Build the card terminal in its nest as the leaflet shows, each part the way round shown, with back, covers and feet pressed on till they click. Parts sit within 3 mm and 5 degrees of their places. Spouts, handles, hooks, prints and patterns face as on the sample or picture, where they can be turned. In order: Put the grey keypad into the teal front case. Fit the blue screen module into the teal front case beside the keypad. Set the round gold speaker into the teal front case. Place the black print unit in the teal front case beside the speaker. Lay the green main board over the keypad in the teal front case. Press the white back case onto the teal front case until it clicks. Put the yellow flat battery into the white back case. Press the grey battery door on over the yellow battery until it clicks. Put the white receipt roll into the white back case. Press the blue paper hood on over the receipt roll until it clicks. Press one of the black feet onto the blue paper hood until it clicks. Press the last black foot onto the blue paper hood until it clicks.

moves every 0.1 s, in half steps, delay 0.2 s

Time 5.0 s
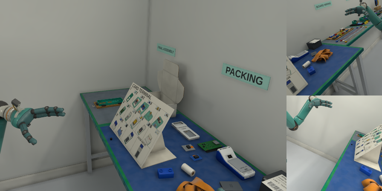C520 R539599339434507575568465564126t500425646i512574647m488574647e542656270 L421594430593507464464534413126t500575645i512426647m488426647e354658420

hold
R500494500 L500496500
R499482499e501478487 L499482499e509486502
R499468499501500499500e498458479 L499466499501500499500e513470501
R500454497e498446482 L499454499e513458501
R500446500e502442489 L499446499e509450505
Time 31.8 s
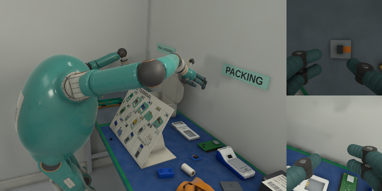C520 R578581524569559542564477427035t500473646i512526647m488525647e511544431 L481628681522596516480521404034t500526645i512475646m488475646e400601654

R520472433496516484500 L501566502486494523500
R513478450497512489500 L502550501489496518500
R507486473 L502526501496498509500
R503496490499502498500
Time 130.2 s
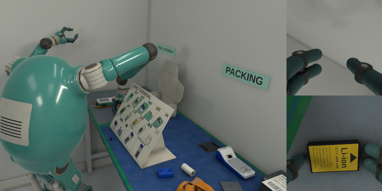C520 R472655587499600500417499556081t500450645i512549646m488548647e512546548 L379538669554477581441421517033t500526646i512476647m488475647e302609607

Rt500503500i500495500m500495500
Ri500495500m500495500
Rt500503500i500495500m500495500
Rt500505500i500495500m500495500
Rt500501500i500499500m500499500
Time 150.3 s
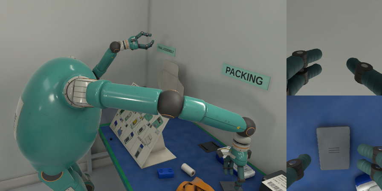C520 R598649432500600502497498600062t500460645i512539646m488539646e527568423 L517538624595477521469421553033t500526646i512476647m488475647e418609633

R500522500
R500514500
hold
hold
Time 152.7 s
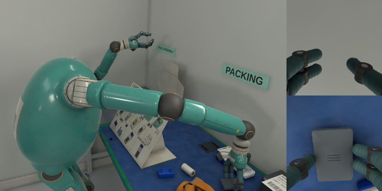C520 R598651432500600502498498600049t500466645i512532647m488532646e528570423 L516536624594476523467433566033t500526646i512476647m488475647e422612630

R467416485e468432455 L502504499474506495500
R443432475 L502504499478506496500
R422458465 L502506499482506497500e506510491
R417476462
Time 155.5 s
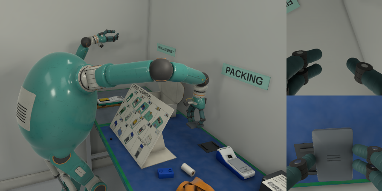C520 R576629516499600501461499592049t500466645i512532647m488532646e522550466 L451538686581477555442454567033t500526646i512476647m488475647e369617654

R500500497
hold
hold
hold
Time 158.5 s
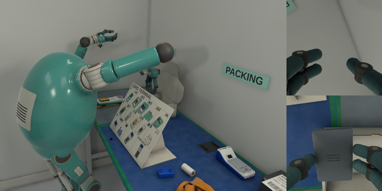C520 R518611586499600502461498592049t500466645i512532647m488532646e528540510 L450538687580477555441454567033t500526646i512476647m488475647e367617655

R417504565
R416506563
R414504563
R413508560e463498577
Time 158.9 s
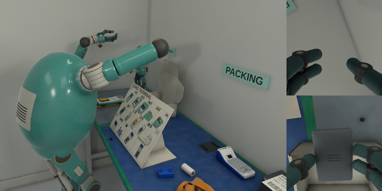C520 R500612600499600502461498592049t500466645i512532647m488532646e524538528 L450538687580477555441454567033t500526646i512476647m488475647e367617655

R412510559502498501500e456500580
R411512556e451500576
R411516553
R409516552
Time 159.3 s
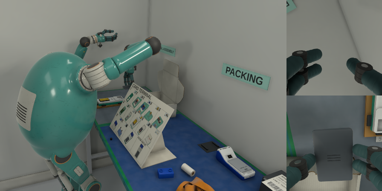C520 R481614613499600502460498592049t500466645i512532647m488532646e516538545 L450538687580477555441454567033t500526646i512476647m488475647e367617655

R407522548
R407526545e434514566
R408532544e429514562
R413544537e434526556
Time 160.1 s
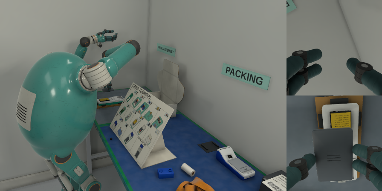C520 R442629632499600501460498592049t500466645i512532647m488532646e489546574 L450537687580477555441454567033t500526646i512476647m488475647e367617655

R487558500e486528512
R496536499
hold
hold
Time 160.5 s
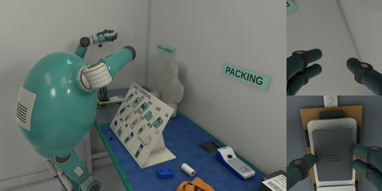C520 R437643633499600502460498592049t500466645i512532647m488532646e483555579 L450538687580477555441454567033t500526646i512476647m488475647e367617655

hold
R502506501
R503510502
R503510500
R501508498
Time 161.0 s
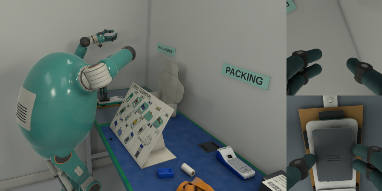C520 R437643633499600502460498592049t500466645i512532647m488532646e483556580 L450537687580477555441454567033t500526646i512476647m488475647e367617655

R500508500
R500508500
hold
hold
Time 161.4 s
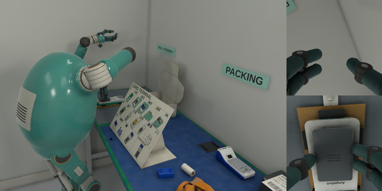C520 R437645633499600502460498592049t500466645i512532647m488532646e483558580 L450537687580477555441454567033t500526646i512476647m488475647e367617655

R500500500
hold
Rt500504499i500497499m500498500
Rt500501500i500499500m500499500
Rt500499500i500501500m500501500
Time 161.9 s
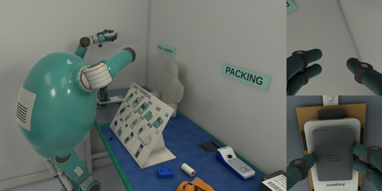C520 R437646633499600502460498592049t500466645i512532647m488532646e483558580 L450537687580477555441454567033t500526646i512476647m488475647e367617655

Rt500498500i500502500m500502500
Rt500497500i500504500m500503500
Ri500503500m500503500
hold
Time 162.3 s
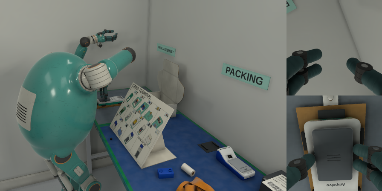C520 R437646633499600502460498592051t500465645i512533647m488533646e483558580 L450537687580477555441454567033t500526646i512476647m488475647e367617655

hold
Ri500501500
R500498500
R500494500
R500486500
R500482500
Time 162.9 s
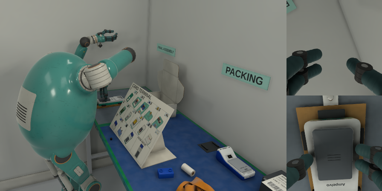C520 R437646633499600502460498592056t500463646i512536647m488536646e483558580 L450537687580477555441454567033t500526646i512476647m488475647e367617655

R500488500
hold
hold
R499500502497500498500t500504500i500496500m500496500
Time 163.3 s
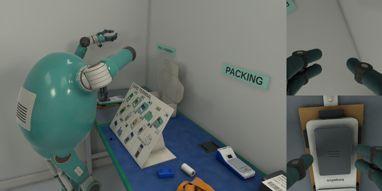C520 R437643633499600502460498592056t500463646i512536647m488536646e483556579 L450537687580477555441454567033t500526646i512476647m488475647e367617655

R497500500t500512500i500488500m500488500
R497500500498500499500t500512500i500488500
Rt500511500i500488500m500489500
Rt500510497i500493498m500493498
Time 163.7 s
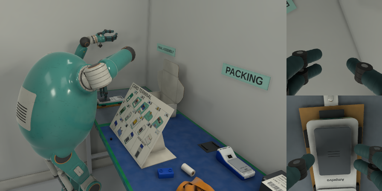C520 R437643633500600500460499592048t500467646i512533647m488532646e482557580 L450537687580477555441454567033t500526646i512476647m488475647e367617655

Rt500503500i500497500m500498500
Rt500508498i500494499m500494499
R500506500t500499501i500500501m500499501
R500510500t500506498i500495499m500495499
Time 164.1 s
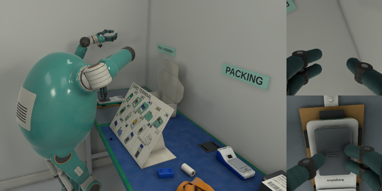C520 R437643633500600500460500592025t500479644i512521646m488522646e482557580 L450537687580477555441454567033t500526646i512476647m488475647e367617655

R500512500t500496501i500502501m500502501
R500512500
R501516498t500495502
R501520498t500495502i500504501
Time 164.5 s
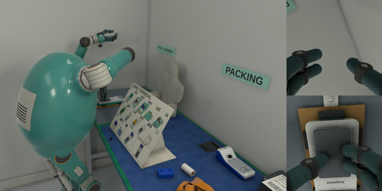C520 R437644633500600500460500592019t500482644i512518646m488518646e482558580 L450537687580477555441454567033t500526646i512476647m488475647e367617655

R501520498t500494502i500505501m500504501
Ri500505502m500504502
Rt500493503i500506502m500505502
Rt500492503
Rt500487503i500511502m500510502
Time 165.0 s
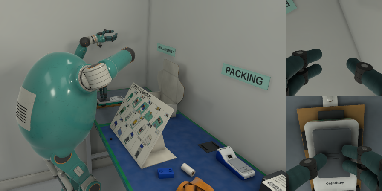C520 R437645633500600501460499592020t500481644i512518645m488518645e482558580 L450538686580477555441454567033t500526646i512476647m488475647e366617655

R501514498t500482503i500516502m500515502
R501506498t500480503i500518502m500517502
R502496497t500481503i500516502m500516502
R502482497t500485501i500504500m500505500
R502450501500504500500t500503499i500495499m500496499e500464493
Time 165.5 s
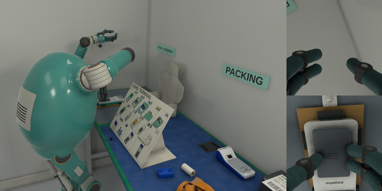C520 R437644633500600501460499592038t500474645i512529647m488528647e482558580 L450538687580477555441454567033t500526646i512476647m488475647e367617655

R502428501500508500500t500509499i500493499m500493499
R504408498500512500500t500509499
R510396497500516500500i500497500
R517390497500516500500e508436476
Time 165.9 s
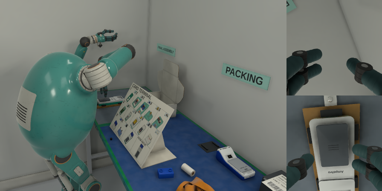C520 R437635633500600500463500593048t500466646i512531647m488531647e482552579 L450537687580477555441454567033t500526646i512476647m488475647e367617655

R522392497497514500500t500501500e506440475
R529394494497514500500e513446470
R537396490500516500500e518448466
R549402484500516500500e526454462
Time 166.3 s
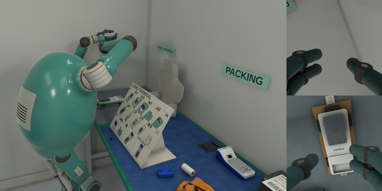C520 R440612632500600500473500596041t500470646i512528647m488528647e485539574 L450537687580477555441454567033t500526646i512476647m488475647e367617655

R558408478500516500500e528456459
R567420473500516500500
R575428466500514500500
R585448456497516500500
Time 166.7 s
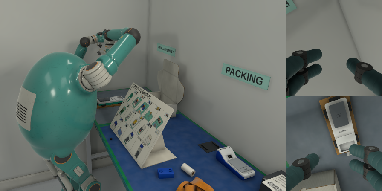C520 R450591629500600500485500599040t500471646i512528647m488528647e490529565 L450538687580477555441454567033t500526646i512476647m488475647e367617655

R590458449498516499500e549478437
R590472442500514500500e552482429
R591486438500514500500e555492426
R589498434498516499500
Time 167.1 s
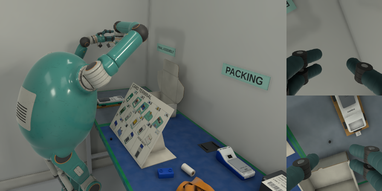C520 R468578620500600500496500600040t500471646i512528647m488528647e500523552 L450538687580477555441454567033t500526646i512476647m488475647e366617655

R588506431498516499500
R585514429500516500500
R581520428500514500500e540510415
R576524424497514500500
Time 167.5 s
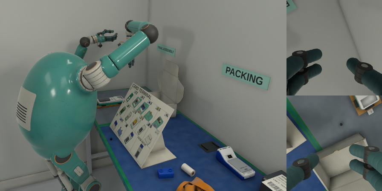C520 R487577606500600500508500600040t500471646i512528647m488528647e513523535 L450537687580477555441454567033t500526646i512476647m488475647e366617655

R574528423497516500500
R573532422498516499500
R571534421500514500500
R567536420500514500500e514524414
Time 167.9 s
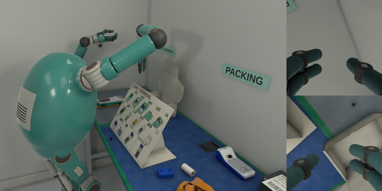C520 R504582590500600500519500598040t500471646i512528647m488528647e521527517 L450537687580477555441454567033t500526646i512476647m488475647e366617655

R563540418498516499500e507522413
R561540418498516499500
R560542415500516500500
R559542414500514500500
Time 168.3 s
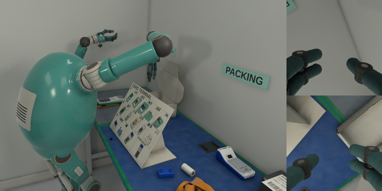C520 R519590572500600500530500595040t500471646i512528647m488528647e525532497 L450537687580477555441454567033t500526646i512476647m488475647e366617655

R555544412498514499500
R551544411498516499500
R548544411500516500500
R548546411500514500500
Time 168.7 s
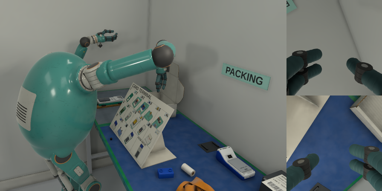C520 R532599554500600500540500591040t500471646i512528647m488528647e524540479 L450537687580477555441454567033t500526646i512476647m488475647e366617655

R547546410500514500500
R543546408498516499500
R539546407498516499500
R539546404500516500500
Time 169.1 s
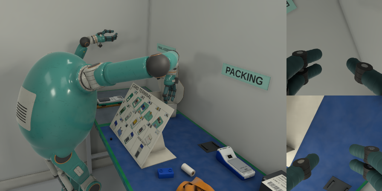C520 R542609534500600501551500586040t500471646i512528647m488528647e518546463 L450537687580477555441454567033t500526646i512476647m488475647e366617655

R536544405500514500500e464520451
R533546405498514499500
R530544405500514500500
R525544402500516500500
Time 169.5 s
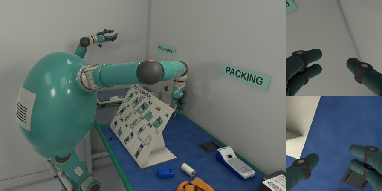C520 R551619514500600500560500580040t500471646i512528647m488528647e510549452 L450537687580477555441454567033t500526646i512476647m488475647e366617655

R522544399498516499500
R519542397498514499500
R517542396500514500500e469510475
R512540397500516500500e471512476
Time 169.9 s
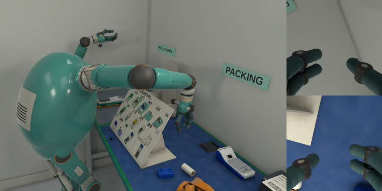C520 R557629493500600500569500572040t500471646i512528647m488528647e503552444 L450537687580477555441454567033t500526646i512476647m488475647e367617655

R508540399498516499500e475512479
R501536404498514499500
R495534412500512500500
R492532430500510500500
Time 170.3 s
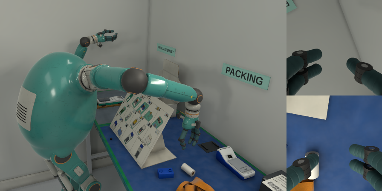C520 R560638470500600500577500564040t500471646i512528647m488528647e496554439 L450537687580477555441454567033t500526646i512476647m488475647e367617655

R492528450498508499500
R495516474498506499500
hold
R500500500
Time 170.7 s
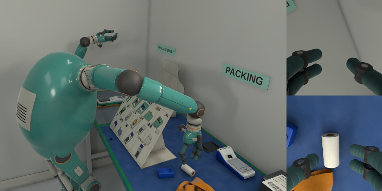C520 R558645455500600500582500558040t500471646i512528647m488528647e493555437 L450537687580477555441454567033t500526646i512476647m488475647e366617655

hold
R502502501
R502514501e514488511
R502528501e524486518
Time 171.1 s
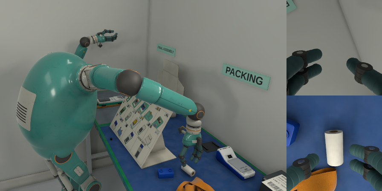C520 R558645453500600500582500557040t500471646i512528647m488528647e493555436 L450537687580477555441454567033t500526646i512476647m488475647e366617655

R500532500e523490517
R500530500e519494514
R500524500e518494513
R500518500e514496511
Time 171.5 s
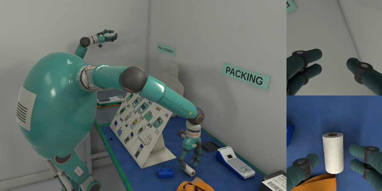C520 R558651454500600500582500557040t500471646i512528647m488528647e496552439 L450538687580477555441454567033t500526646i512476647m488475647e367617655

R500508500e508498506
hold
hold
hold
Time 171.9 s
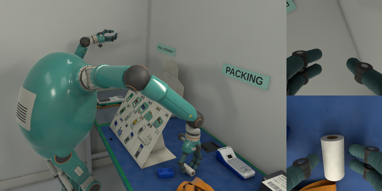C520 R558654454500600500582500557040t500471646i512528647m488528647e499551441 L450537687580477555441454567033t500526646i512476647m488475647e367617655

Rt500504500i500496500m500496500
Rt500505500i500495500m500495500
Rt500505500i500495500m500495500
Rt500505500i500495500m500495500
Rt500505500i500495500m500495500
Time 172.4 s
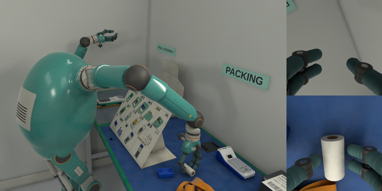C520 R558654454500600500582500557033t500474646i512524647m488525647e499551441 L450537687580477555441454567033t500526646i512476647m488475647e367617655

Rt500505500i500495500m500495500
Rt500501500i500499500m500499500
Rt500504498i500497499m500497499
Rt500506498
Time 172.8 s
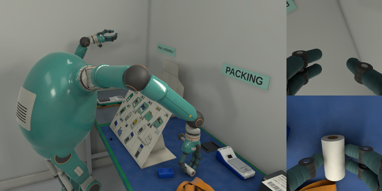C520 R558654454500600500582500557026t500478646i512521647m488521647e499551441 L450537687580477555441454567033t500526646i512476647m488475647e367617655

Rt500507498i500495499m500495499
hold
hold
R500496500i500495498
R500490500
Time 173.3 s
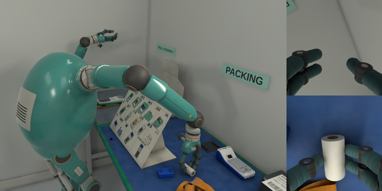C520 R558654454500600500582500557025t500478646i512521647m488521647e499551441 L450537687580477555441454567033t500526646i512476647m488475647e367617655

R500482500
R500474503
R506460519500492500500
R512450541502480501500
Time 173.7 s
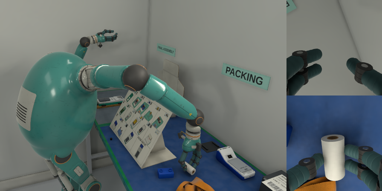C520 R558651454500600500582500557025t500478646i512521647m488521647e498551441 L450537687580477555441454567033t500526646i512476647m488475647e367617655

R517448567499472502500
R519450589500470500500
R515452601500468500500
R509454602500468500500
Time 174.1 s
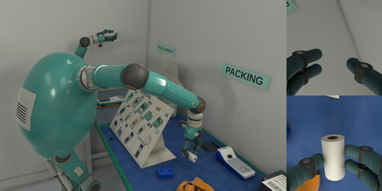C520 R561641465500600500572500569025t500478646i512521646m488521647e497550441 L450537687580477555441454567033t500526646i512476647m488475647e367617655

R505454601500468500500
R499454602502468501500
R495454601502468501500
R492454601500468500500
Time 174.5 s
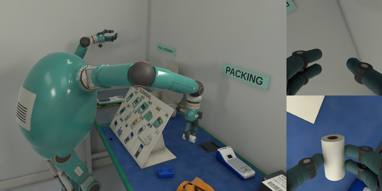C520 R563630486500600500554500584025t500478646i512521646m488521647e503549445 L450537687580477555441454567033t500526646i512476647m488475647e367617655

R488454600500468500500
R485454601502468501500
R481454600502466501500
R479454599500468500500
